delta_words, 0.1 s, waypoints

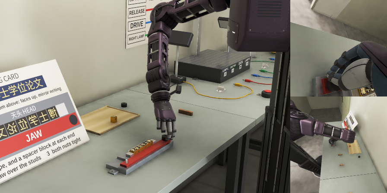R 93 605 1439, 1 100 -1, 27 -1 -96, 2, tips 22 37 102, 20 51 105, 5 52 105, -9 34 54, -18 33 49. Base. Camera 1448, 1 31 95, 100 -3 0

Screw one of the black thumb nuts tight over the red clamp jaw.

R left 2 down 1 tipaway 0 open 31t471469500i500501501m500500500r500500500l500500502 B500500500
